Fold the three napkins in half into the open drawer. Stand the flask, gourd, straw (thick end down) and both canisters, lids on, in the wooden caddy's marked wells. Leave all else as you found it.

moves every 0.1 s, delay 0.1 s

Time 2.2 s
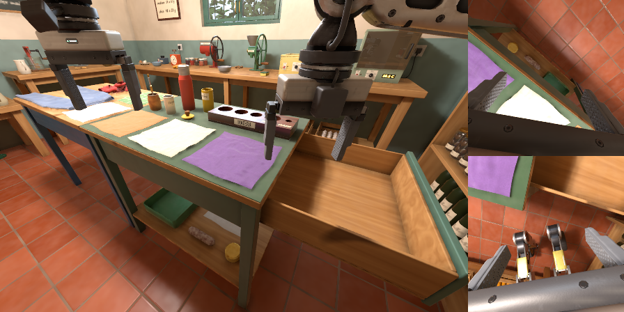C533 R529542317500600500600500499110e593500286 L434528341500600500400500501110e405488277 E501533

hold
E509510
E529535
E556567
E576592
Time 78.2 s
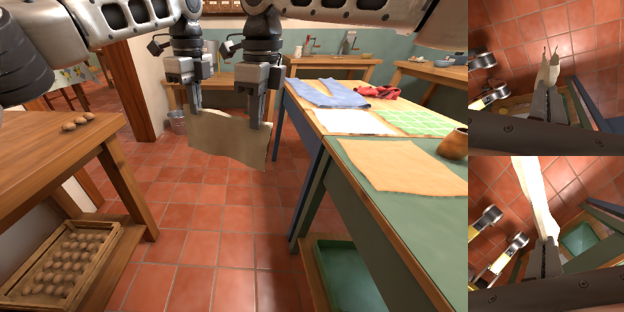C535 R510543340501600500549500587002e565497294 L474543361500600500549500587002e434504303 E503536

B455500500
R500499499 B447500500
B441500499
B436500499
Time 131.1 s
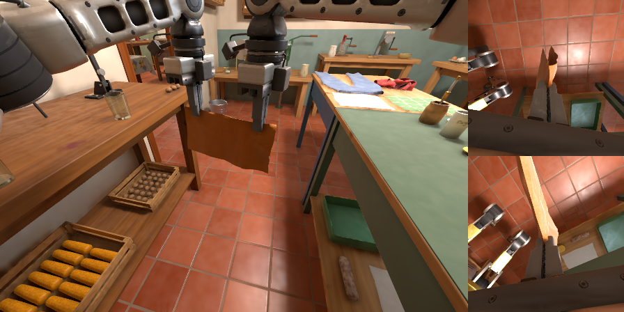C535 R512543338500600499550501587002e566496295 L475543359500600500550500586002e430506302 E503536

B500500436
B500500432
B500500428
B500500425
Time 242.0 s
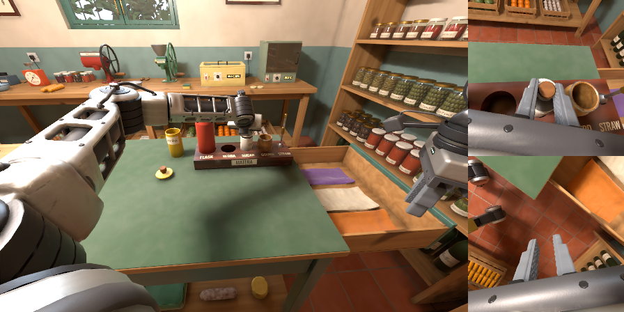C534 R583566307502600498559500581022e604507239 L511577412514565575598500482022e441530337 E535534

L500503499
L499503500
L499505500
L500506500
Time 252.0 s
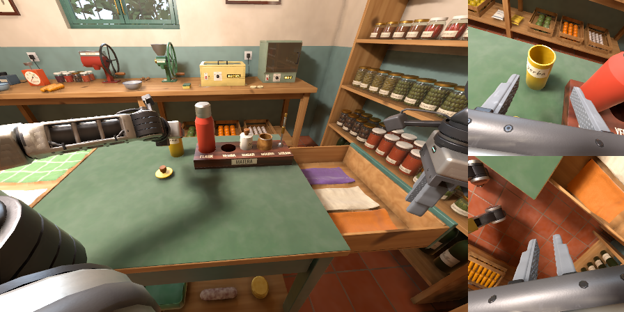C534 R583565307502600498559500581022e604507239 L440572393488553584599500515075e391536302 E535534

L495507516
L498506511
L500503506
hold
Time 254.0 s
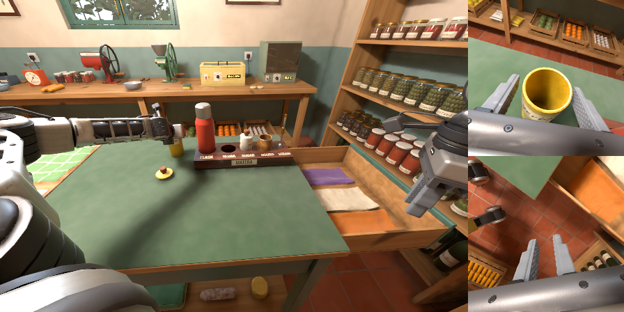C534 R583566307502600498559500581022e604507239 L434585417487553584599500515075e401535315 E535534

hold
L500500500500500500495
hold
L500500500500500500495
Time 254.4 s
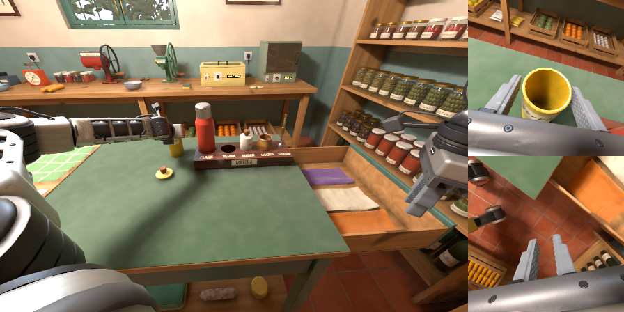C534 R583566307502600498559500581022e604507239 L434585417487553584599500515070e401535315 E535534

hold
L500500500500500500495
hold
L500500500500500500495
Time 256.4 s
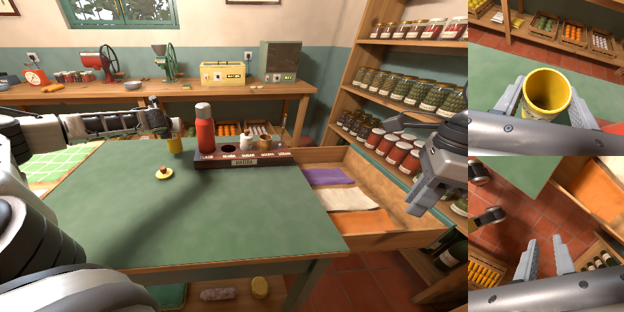C534 R583566307502600498559500581022e604507239 L434577414487553584599500515058e398535312 E535534

L507487475
L507491473
L507492472
L508491472e492504487
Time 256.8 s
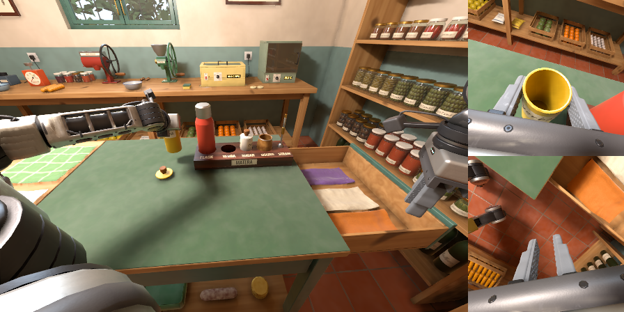C534 R583566307502600498559500581022e604507239 L437571404487553584599500515058e394535307 E535534

L509491473e495506489
L513493475
L517494477
L521497480500499500500
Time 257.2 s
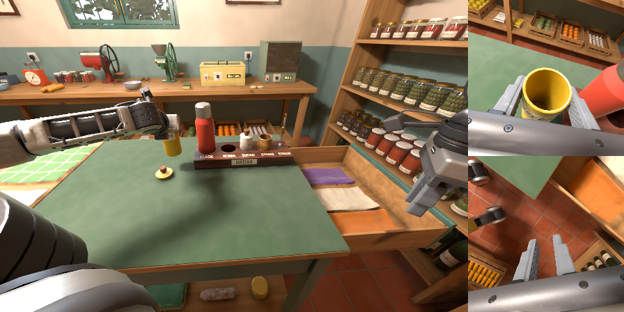C534 R583566307502600498559500581022e604507239 L442567392487553584599500515058e391536302 E535534

L525498484
L526499486500499500500
L526499486500499500500
L527498487500498500500
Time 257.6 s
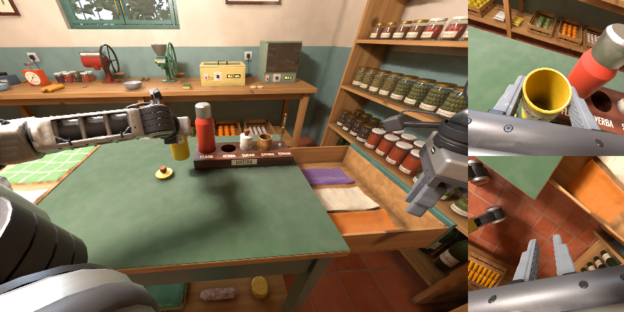C534 R583566307502600498559500581022e604507239 L452566385486553584599500516058e394535307 E535534

L528498489
L529499493500498500500
L530499497500498500500
L530499500499498500500e531490525
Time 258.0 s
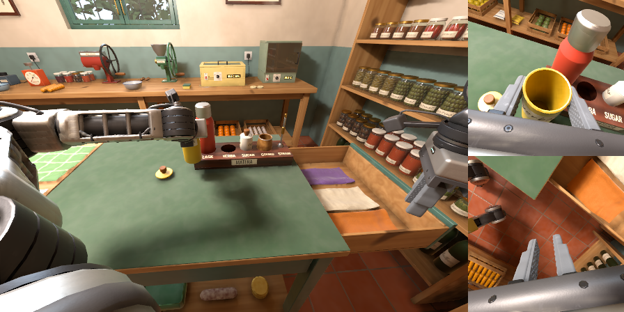C534 R583566307502600498559500581022e604507239 L464565380484553584598500519058e402533317 E535534

L530499501500498500500e530489523
L529499502500498500500
L529500502500498500500
L529499505500497500500
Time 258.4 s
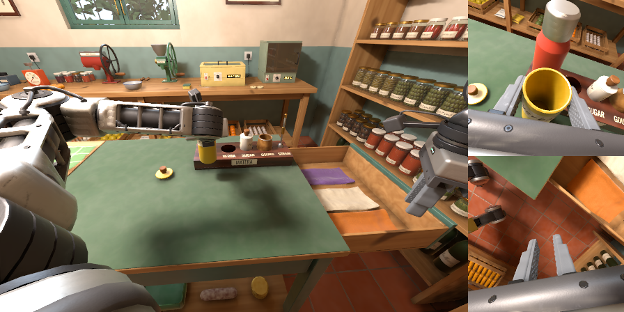C534 R583566307502600498559500581022e604507239 L477565380481553583598500522058e415529327 E535534

L528500509500497500500
L524500515500498500500
L520499521500498500500
L517499524500497500500
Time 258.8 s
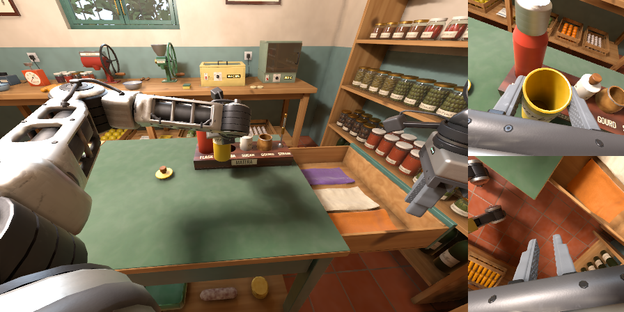C534 R583566307502600498559500581022e604507239 L488565384478553582596500526058e429528334 E535534

L514501526500497500500
L508501527
L502501529501499500500
L497502529
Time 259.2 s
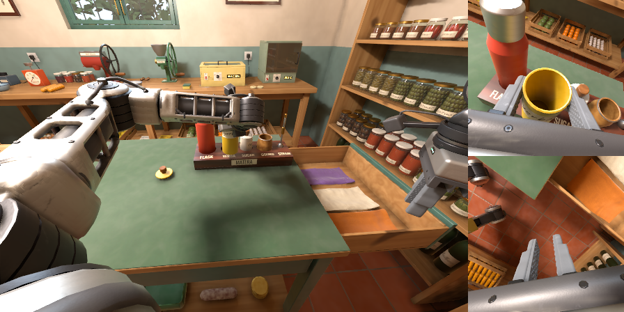C534 R583566307502600498559500581022e604507239 L494565396474553581595500530058e438528337 E535534

L494504528
L494506524500500499500
L495508518500499500500
L497509510e505499501
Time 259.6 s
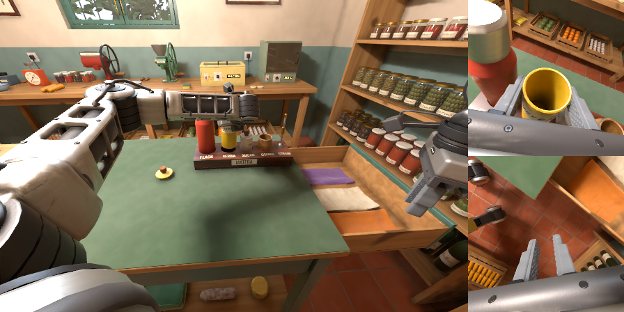C534 R583566307502600498559500581022e604507239 L492567408474553581595500531058e440529337 E535534

L498509504500500500500e503500501
L499505501
hold
hold
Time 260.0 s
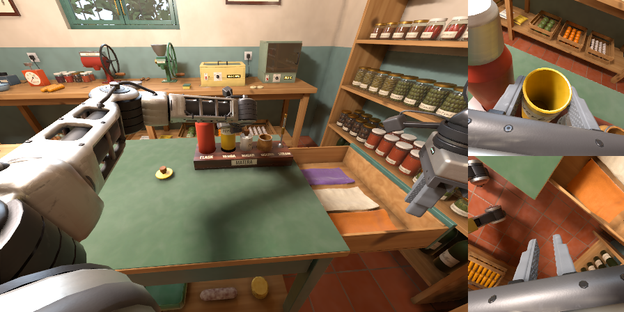C534 R583566307502600498559500581022e604507239 L491570411473553581595500532058e441530338 E535534

hold
hold
L500502500
L500504501
L500506501
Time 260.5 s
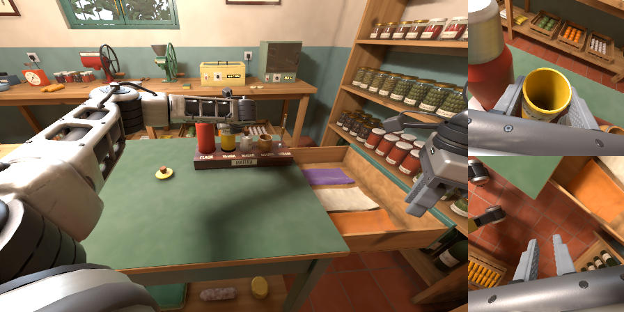C534 R583566307502600498559500581022e604507239 L491571411473553580595500532058e441530338 E535534

L500506500
L500505499
L500505500
L500505500
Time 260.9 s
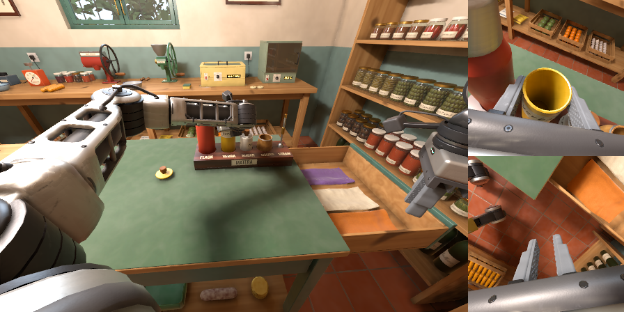C534 R583566307502600498559500581022e604507239 L491574411473553580595500532058e441531338 E535534

L500506500
L500506500
L500506500
L500505500
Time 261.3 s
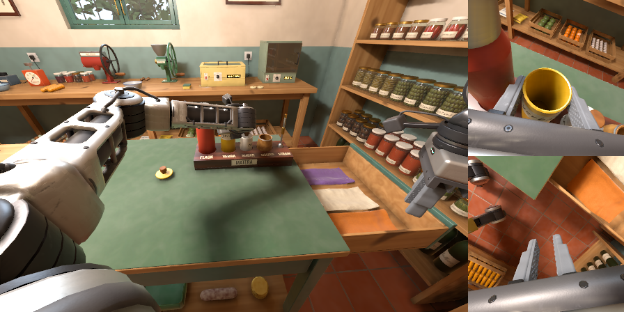C534 R583566307502600498559500581022e604507239 L491576411473553580595500532058e441532338 E535534

L500505500
L500505500
L500506499
L500506499
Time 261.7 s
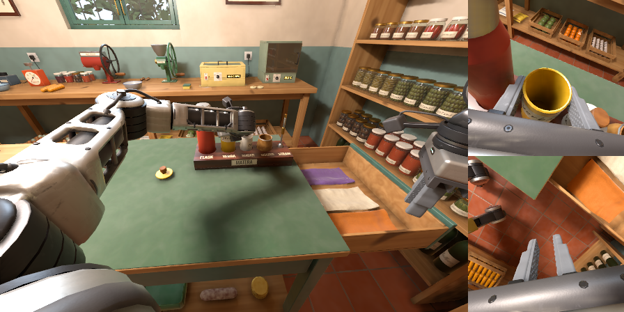C534 R583566307502600498559500581022e604507239 L491579411473553580595500532058e442533338 E535534

L500505500
L500505500
L500505500
L500505500
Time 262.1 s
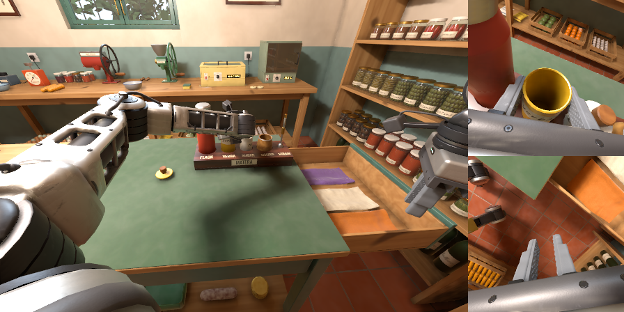C534 R583566307502600498559500581022e604507239 L491581411473553580595500532058e442534338 E535534

L501505500
L501504500
hold
L500500500
hold
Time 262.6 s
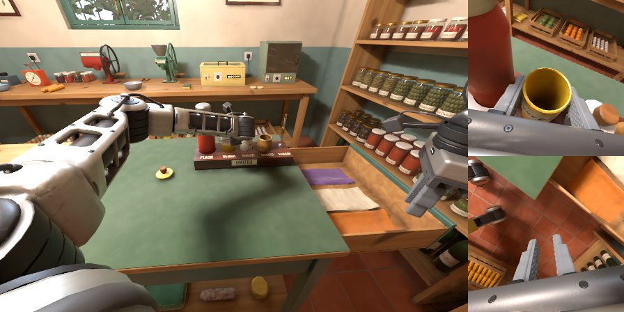C534 R583566307502600499559500581022e604507239 L491582411473552581595500532058e442535338 E535534

hold
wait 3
L500500500500500500510
L500500500500500500509
hold
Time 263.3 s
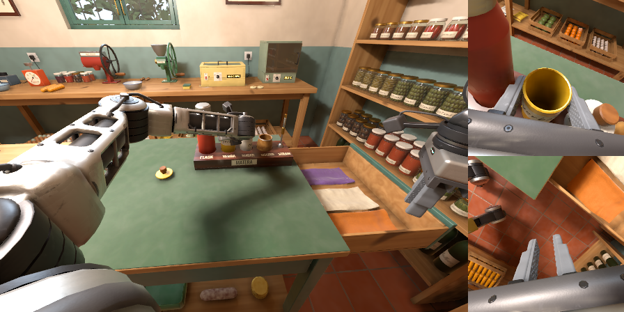C534 R583566307502600498559500581022e604507239 L491582411473553581595500532067e442535338 E535534

hold
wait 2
L501499498
L502496494
L504493489
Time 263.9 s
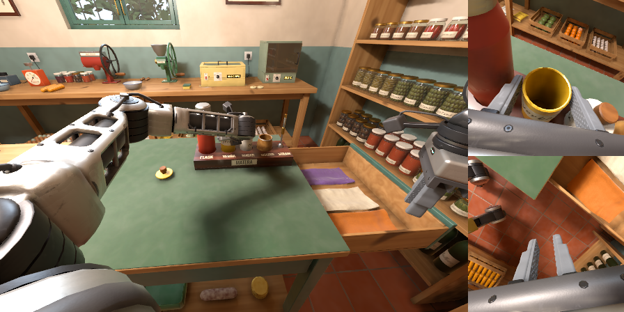C534 R583566307502600498559500581022e604507239 L491582410473553581595500532067e442535338 E535534

L505490485
L506487480
L507484476
L506483472
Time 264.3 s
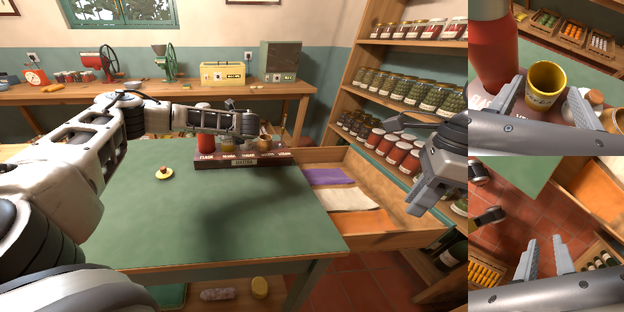C534 R583566307502600498559500581022e604507239 L494577403473553581595500532067e441533338 E535534

L503485470499500500500
L500490476
L499496488
L500500498500500500500
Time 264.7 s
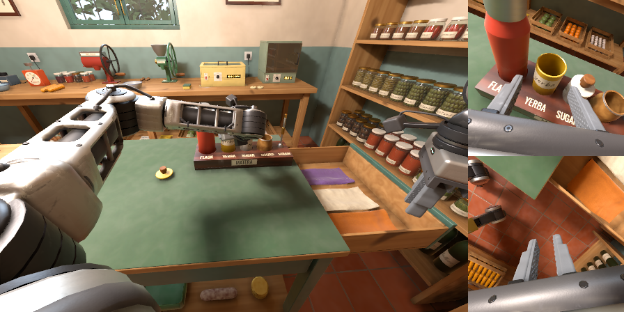C534 R583566307502600498559500581022e604507239 L495571392474554580595500531067e439531337 E535534

hold
hold
L500500500
L499500498500501500495
L493500487499502500500
